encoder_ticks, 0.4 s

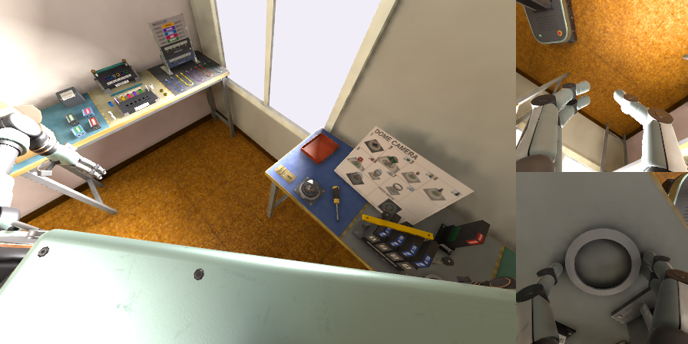R joints -20 54 42 82 -50 -146, 161 -707 17, 0 -1 -100, -8 100 -1, 117, tips 0 -67 146, 12 67 147, -12 66 147. L joints 12 67 56 72 -92 -128, 384 680 265, 0 -15 -99, 13 98 -15, 34, tips 0 26 145, 12 -25 146, -12 -25 147. Torso joints 945. Base. Camera 119 8 839, 52 6 -85, 12 -99 0
1821,2665,2522,2976,1479,382,117,0,-67,146,12,67,147,-12,66,147,2179,2809,2690,2869,1006,591,34,0,26,145,12,-25,146,-12,-25,147,945,0,0,2048

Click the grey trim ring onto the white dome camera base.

1823,2664,2520,2975,1479,380,102,0,-61,146,12,58,147,-12,57,147,2179,2809,2690,2869,1007,591,34,0,26,145,12,-25,146,-12,-25,146,945,0,0,2048
